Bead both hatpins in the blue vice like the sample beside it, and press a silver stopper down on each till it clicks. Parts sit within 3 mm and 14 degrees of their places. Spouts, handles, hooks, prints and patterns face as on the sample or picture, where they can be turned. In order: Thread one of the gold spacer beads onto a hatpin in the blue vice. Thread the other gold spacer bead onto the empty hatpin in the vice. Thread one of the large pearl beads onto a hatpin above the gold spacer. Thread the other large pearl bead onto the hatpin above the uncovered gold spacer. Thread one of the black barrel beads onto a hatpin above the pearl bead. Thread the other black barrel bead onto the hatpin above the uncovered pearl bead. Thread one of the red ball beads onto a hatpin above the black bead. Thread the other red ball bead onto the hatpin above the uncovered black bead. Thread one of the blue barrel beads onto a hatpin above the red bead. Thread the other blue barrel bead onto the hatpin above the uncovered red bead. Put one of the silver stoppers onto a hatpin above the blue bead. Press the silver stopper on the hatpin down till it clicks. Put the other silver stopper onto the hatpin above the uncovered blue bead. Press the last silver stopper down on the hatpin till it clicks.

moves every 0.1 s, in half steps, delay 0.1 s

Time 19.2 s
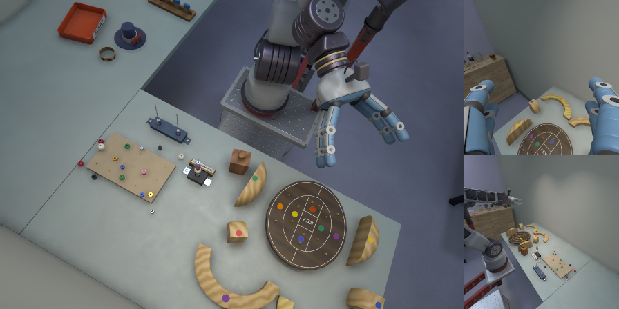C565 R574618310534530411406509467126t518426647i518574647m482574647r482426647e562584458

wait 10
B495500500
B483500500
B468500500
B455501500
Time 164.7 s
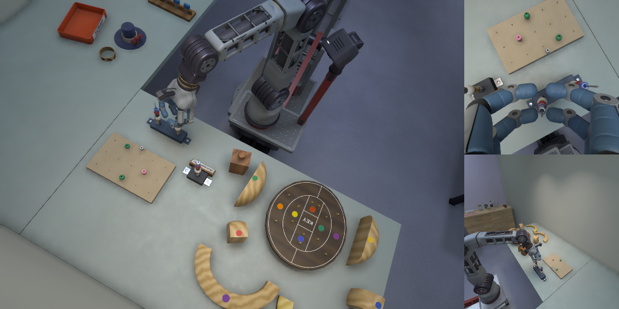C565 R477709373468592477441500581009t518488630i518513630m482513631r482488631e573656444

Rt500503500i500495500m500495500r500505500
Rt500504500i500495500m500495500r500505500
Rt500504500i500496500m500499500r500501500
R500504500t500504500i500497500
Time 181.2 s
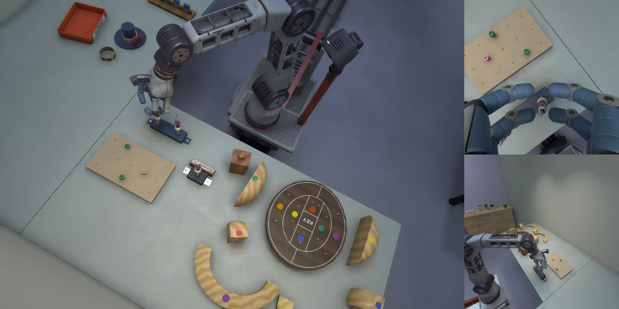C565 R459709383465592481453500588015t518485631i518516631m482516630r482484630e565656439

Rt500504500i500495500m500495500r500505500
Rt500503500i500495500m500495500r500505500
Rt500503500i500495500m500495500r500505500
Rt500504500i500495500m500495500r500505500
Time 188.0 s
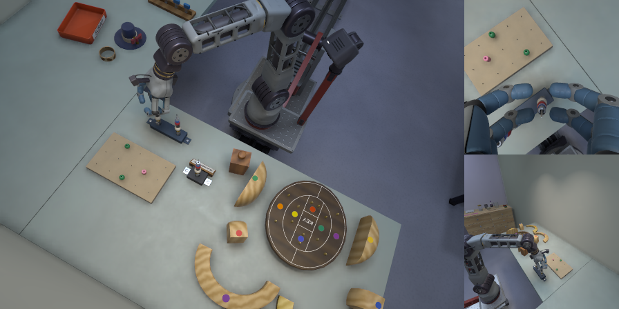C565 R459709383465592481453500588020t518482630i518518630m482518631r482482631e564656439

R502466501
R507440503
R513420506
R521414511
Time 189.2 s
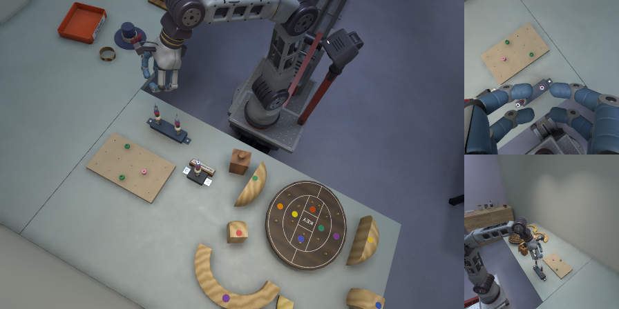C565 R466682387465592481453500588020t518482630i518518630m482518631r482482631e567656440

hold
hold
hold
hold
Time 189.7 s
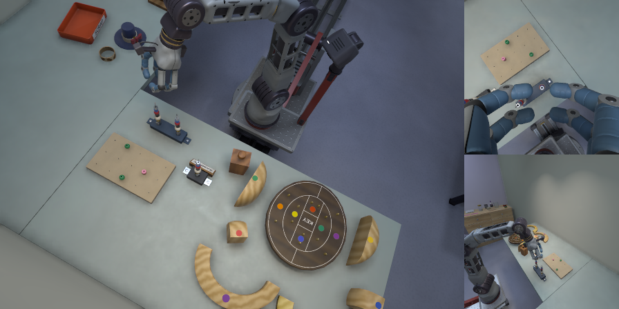C565 R466682387465592481453500588020t518482630i518518630m482518631r482482631e567656440

done
